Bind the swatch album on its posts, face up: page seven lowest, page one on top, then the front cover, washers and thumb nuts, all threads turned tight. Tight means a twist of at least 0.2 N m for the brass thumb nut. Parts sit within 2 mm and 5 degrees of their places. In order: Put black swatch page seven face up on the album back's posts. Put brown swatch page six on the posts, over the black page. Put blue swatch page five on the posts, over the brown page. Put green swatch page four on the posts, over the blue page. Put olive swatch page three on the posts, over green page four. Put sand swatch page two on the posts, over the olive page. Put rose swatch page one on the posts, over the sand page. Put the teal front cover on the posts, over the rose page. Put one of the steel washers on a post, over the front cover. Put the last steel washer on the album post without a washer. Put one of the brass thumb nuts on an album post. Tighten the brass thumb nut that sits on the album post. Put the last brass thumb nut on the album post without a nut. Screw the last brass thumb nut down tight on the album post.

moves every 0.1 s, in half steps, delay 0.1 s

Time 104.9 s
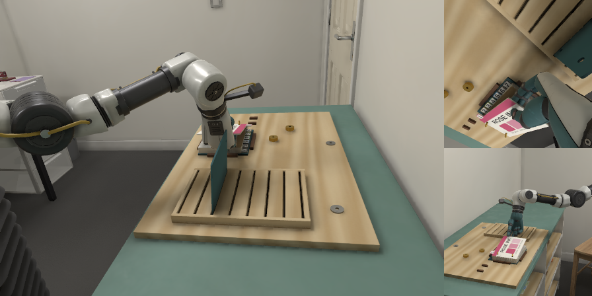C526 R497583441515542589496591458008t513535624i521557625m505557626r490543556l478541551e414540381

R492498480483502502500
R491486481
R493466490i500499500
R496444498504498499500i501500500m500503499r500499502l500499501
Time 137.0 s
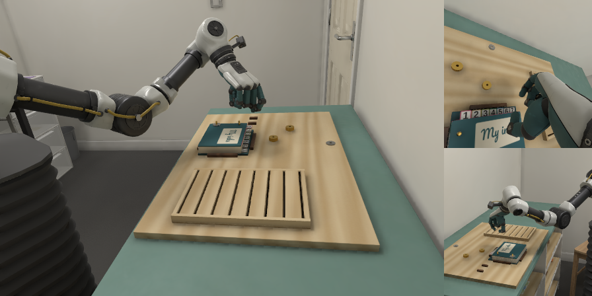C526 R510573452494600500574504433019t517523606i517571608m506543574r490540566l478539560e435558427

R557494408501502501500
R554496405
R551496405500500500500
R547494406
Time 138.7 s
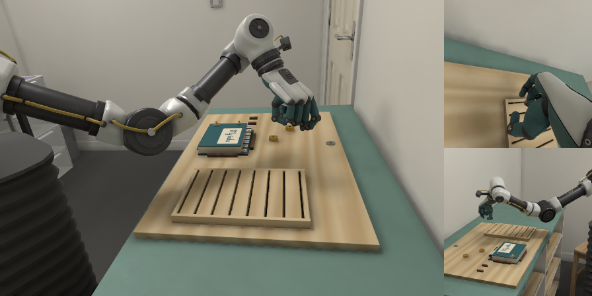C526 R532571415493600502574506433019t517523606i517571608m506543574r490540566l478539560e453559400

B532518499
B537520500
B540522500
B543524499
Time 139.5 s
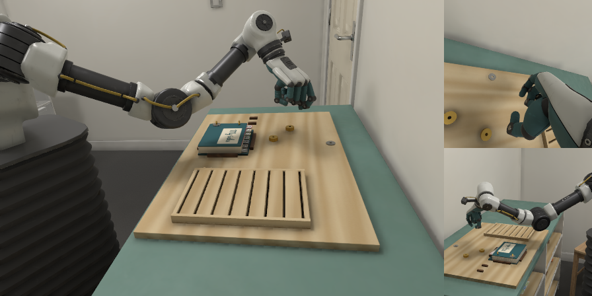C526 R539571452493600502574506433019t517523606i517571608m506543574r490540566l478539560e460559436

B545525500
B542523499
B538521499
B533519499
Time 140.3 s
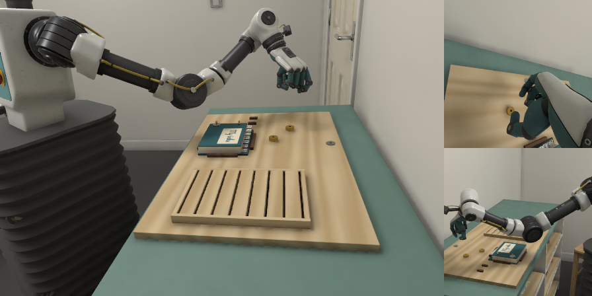C526 R546571487493600502574506433019t517523606i517571608m506543574r490540566l478539560e466559471

hold
hold
hold
hold
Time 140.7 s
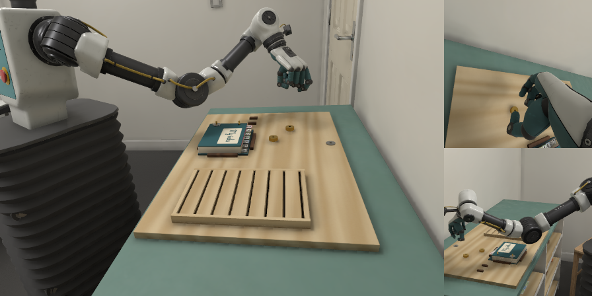C526 R546571489493600502574506433019t517523606i517571608m506543574r490540566l478539560e467559474

hold
hold
hold
hold
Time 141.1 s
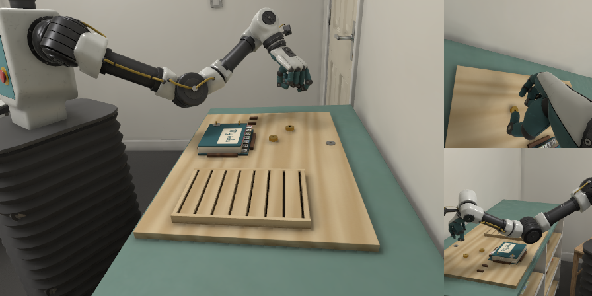C526 R546571490493600502574506433019t517523606i517571608m506543574r490540566l478539560e467559474

R502498487
R508500473
R517502450500502497500
R523504433499502496500
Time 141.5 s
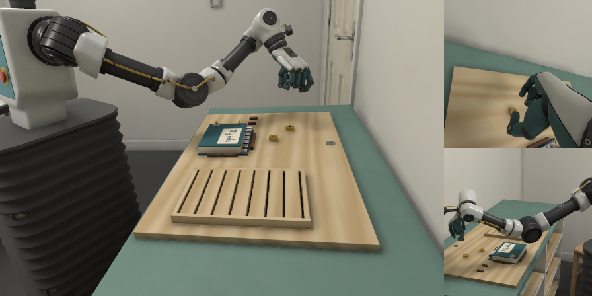C526 R548572486493600502573506432019t517523606i517571608m506543574r490540566l478539560e468559470

R529508419499502496500
R533512411499502496500
R534518410499502496500
R531524412499502496500
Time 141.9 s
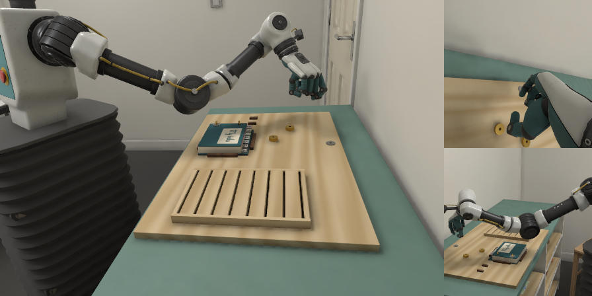C526 R555575469496600501573503431019t517523606i517571608m506543574r490540566l478539560e470559456

R529534416499502496500
R526542425499502496500
R521546437499502496500
R516542453
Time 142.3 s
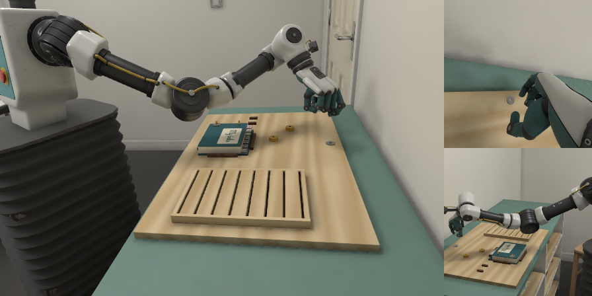C526 R561582454498600500572502430019t517523606i517571608m506543574r490540566l478539560e470558446

R510532469
R504518483500502497500
R499506493
R497498497499500499500
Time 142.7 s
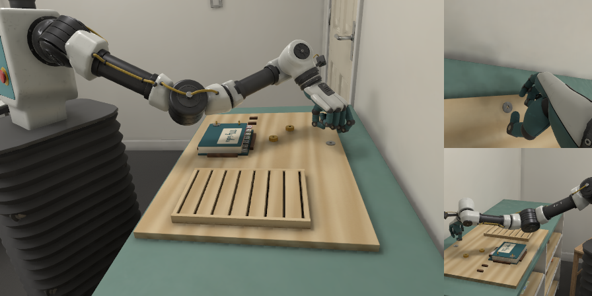C526 R564590447500600500571501430019t517523606i517571608m506543574r490540566l478539560e470559442

hold
R496496501
hold
hold
R494496500
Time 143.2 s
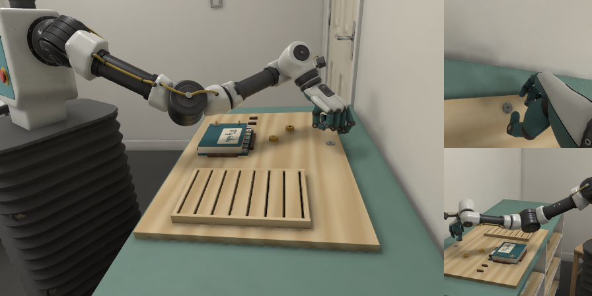C526 R564590446500600500571500430019t517523606i517571608m506543574r490540566l478539560e469559442

hold
hold
hold
R497504503
R499514501
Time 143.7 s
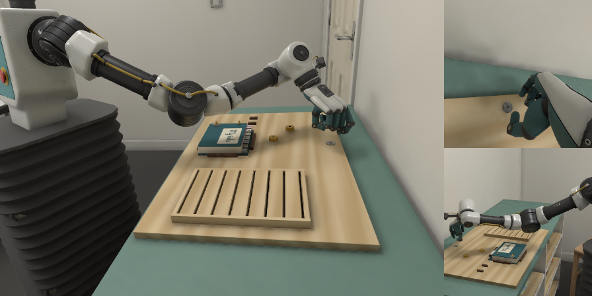C526 R564590446500600500571500430019t517523606i517571608m506543574r490540566l478539560e469559442

R499524501
R499526501
R499524501
R497520500
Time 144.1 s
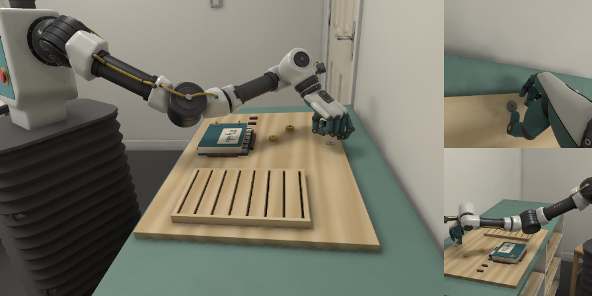C526 R565595447500600500571500430019t517523606i517571608m506543574r490540566l478539560e469561443

R496514498
R496508498
R497502500
hold
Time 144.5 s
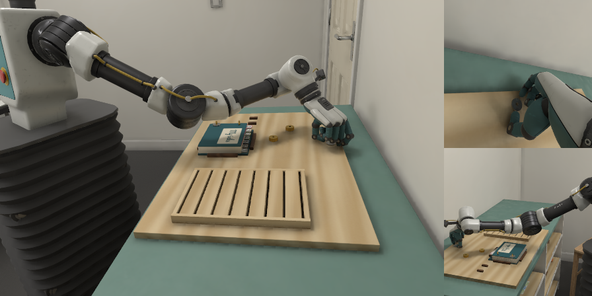C526 R565599447500600500571500430019t517523606i517571608m506543574r490540566l478539560e468562444

hold
Rt500505500i500495500
hold
hold
Ri500495500
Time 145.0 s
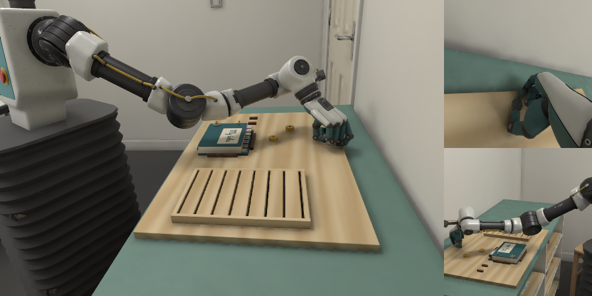C526 R565599447500600500571500430014t517527607i517568607m506543574r490540566l478539560e468562444

Rt500501500
Rt500502500i500495500
Rt500503500i500495500
Rt500500499i500499500
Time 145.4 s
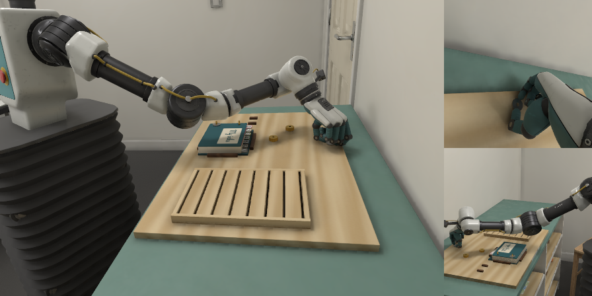C526 R565599447500600500571500430010t517529607i518564608m506543574r490540566l478539560e468562444

Rt501503498i501496498m500500498r500500499l500500498
Rm500500497r500500497
Rt501505498i501495498m500500497l501500497
R496492498t500505498i501494498m500500497r500500497
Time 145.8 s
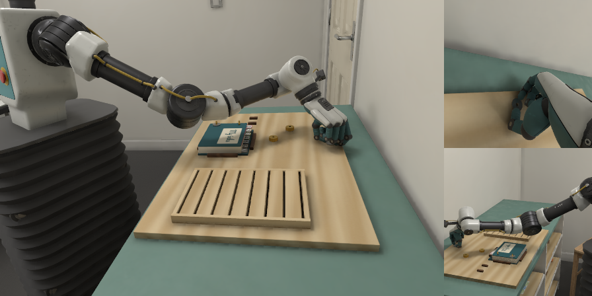C526 R565599447500600500571500430009t518529606i518564608m506543572r490540564l478539558e468562444

R497484500t499506498i501493497m500500497r500500497l501501498
R497478500i501492497m500500497l500500498
R496472498t499507497i501491496m500500497r500501497l500500498
R494468500t501508496m500500497l500500498
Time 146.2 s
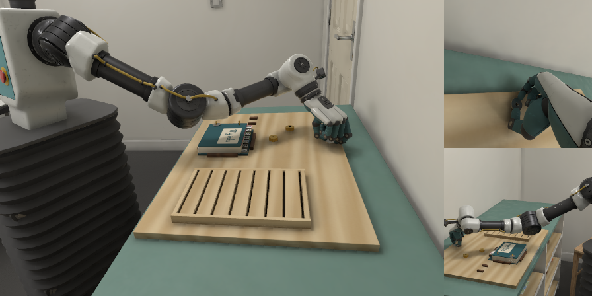C526 R565597447500600500571500430009t517529607i518563608m506543568r490540561l479540555e468561444

R491460502499498501500t501509496i502490496m500500497r499501498l500501498
R485444508t500507497i501492497r499501498l500501498
R478426515496496501500t500505498i501495498m500501498l500501498
R468418524496494501500r500501498
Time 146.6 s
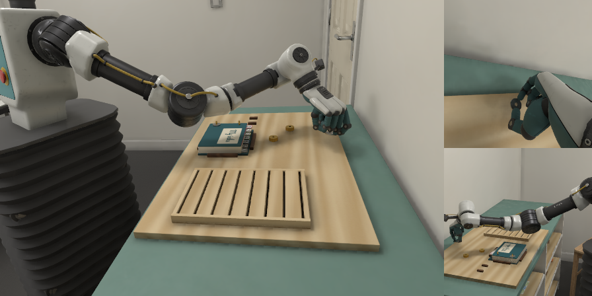C526 R563588448499600499572500430009t517529607i518563608m506543565r490542558l478541553e469559442

R456422532494494503500i501494497m500501499l500501499
R444444540494496503500t500506497i501493497r500501499
R438468548494496503500t500507496i501492496
R440496547497496503500t501508496m500500499
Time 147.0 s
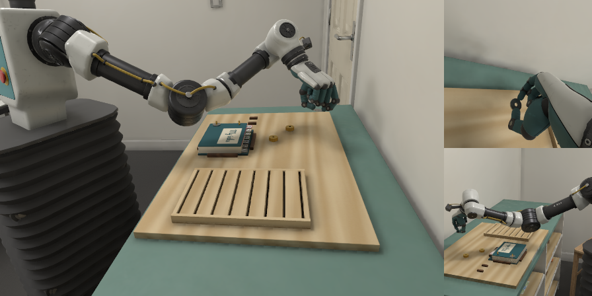C526 R555575454499600495574498433009t517529607i518563608m506545564r490543556l478542551e469559442

R446512541497496503500t501509496i502491495
R460522528497496503500t501510495i502490494
R477516516t500509496i502491496
R488508508t500506497i501494497
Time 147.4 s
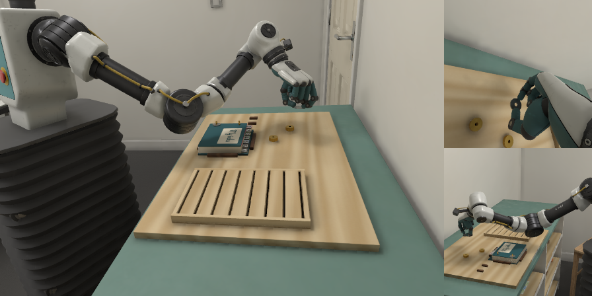C526 R545577462498600492576497435009t518529607i518563608m506545563r490543556l478542551e465565443

Rt500505497i501495497
hold
Rm500500501
Rt500504498
hold
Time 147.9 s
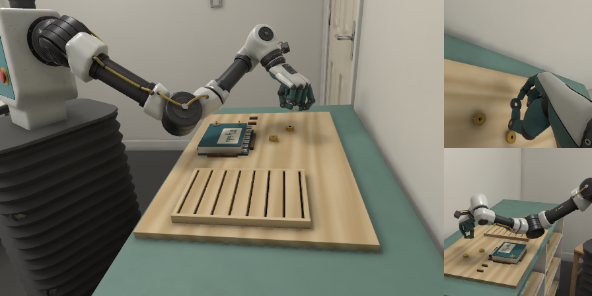C526 R544578463497600492576497436009t518530607i518563608m506545563r490543556l478542551e465566443

R499496499
hold
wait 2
R497492500
R497484500e499488501
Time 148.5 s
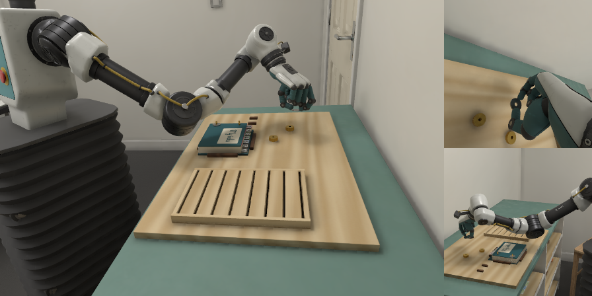C526 R544578463497600492576497436009t518530607i518563608m506545564r490543556l478542551e465566443

R497472500e497476503
R497458500e496462504
R496452498e495456507
R497444500e497452508
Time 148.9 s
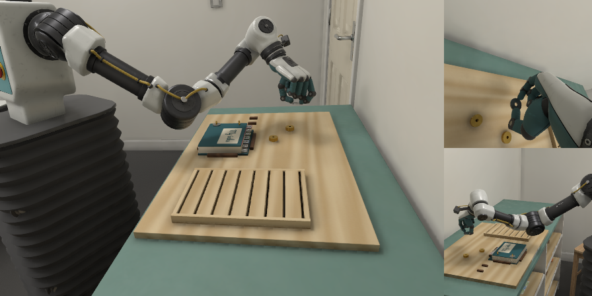C526 R544572463497600492576497436009t518530607i518563608m506545564r490543556l478542551e464562444

R497444500e498452507
R497450500e497454506
R497456500e496456504
R499458501e494456503
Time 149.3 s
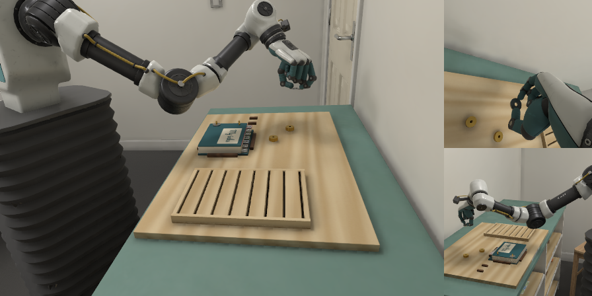C526 R544561463497600492576497436009t518530607i518563608m506545564r490543556l478542551e464550446

R497458500e494456503
R497454500e496454501
R497454500e496454501
R497454500e497454503
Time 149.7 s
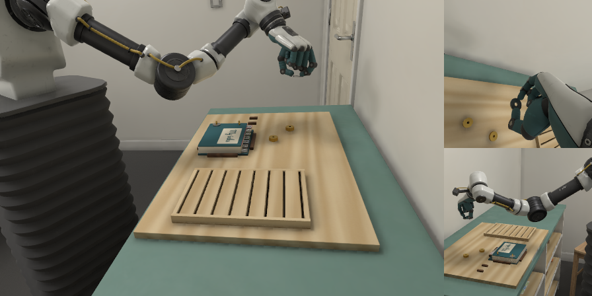C526 R544552463497600492576497436009t518530607i518563608m506545564r490543556l478542551e463540447

R496456501e496456501
R496456501e496456501
R497456500e497454500
R497456500e497454500
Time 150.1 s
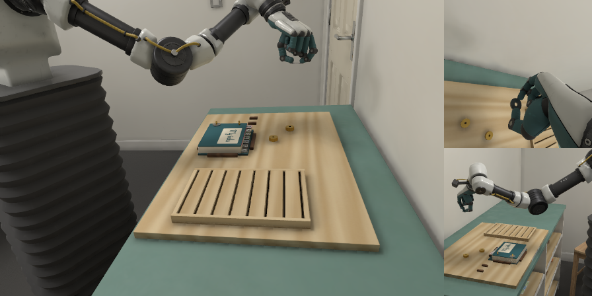C526 R544544463497600492576497436009t518530607i518563608m506545564r490543556l478542551e462533448

R497454500e497454500
R497454500e499454499
R497456500e499456499
R497460500e499458499
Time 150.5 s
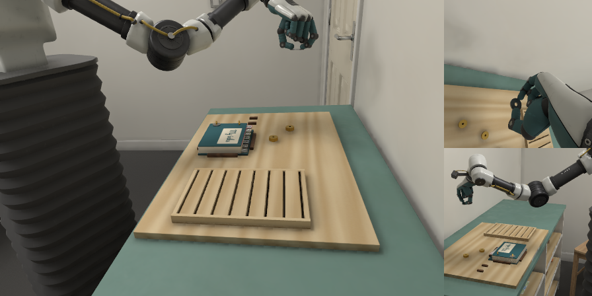C526 R544535463497600492576497436009t518530607i518563608m506545564r490543556l478542551e462522448

R497466500e497460497
R497478500e497472497
Re497486497
hold
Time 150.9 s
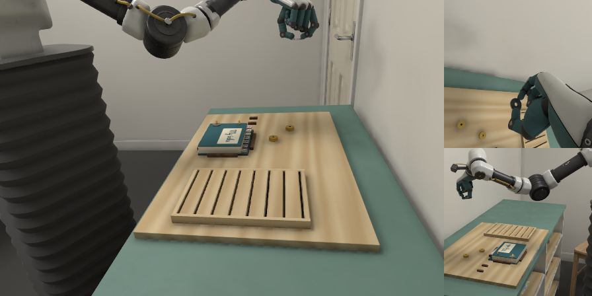C526 R544530463497600492576497435009t518530607i518563608m506545564r490543556l478542551e461516448

hold
hold
hold
R489506502
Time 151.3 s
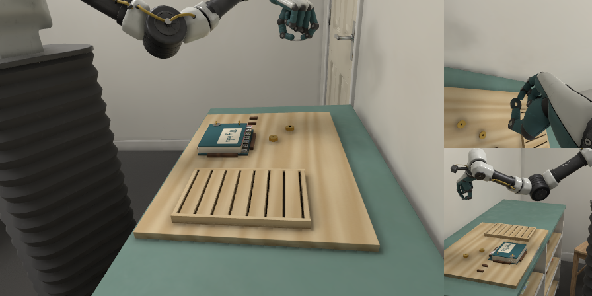C526 R544531463497600492576497436009t518530607i518563608m506545564r490543556l478542551e461516448

R478522506
R464546511501500499500
R451562515
R440574520504500499500
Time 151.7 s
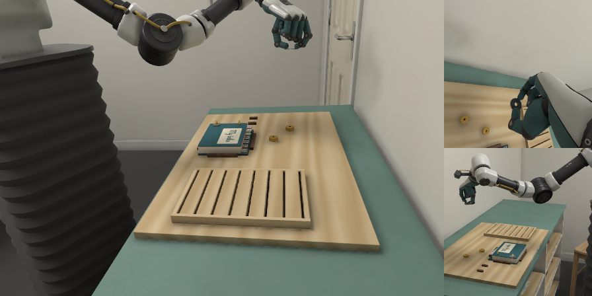C526 R539538465498600493576497436009t518530607i518563608m506545564r490543556l478542551e458520446

R434578522
R431578522504498499500
R431578522
R431578522504500499500
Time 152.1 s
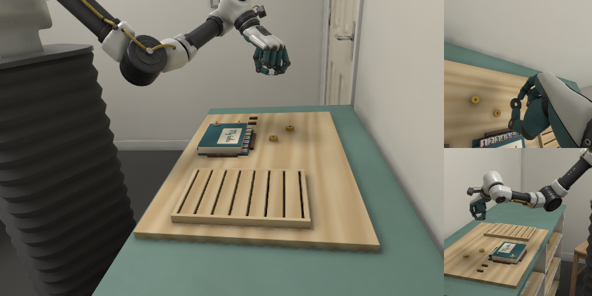C526 R524557470499600495577498436009t518530607i518563608m506545564r490543556l478542551e444533441

R429580524
R431580522504500499500
R435576521
R442572520503500500500
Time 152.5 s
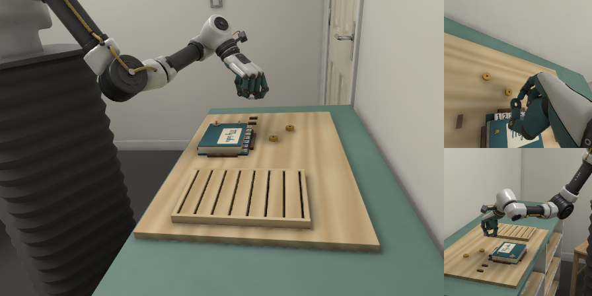C526 R512572474500600498577499436009t518530607i518563608m506545564r490543556l478542551e433540441

R451564517503500500500
R465546512
R478528506501500499500
R490510504
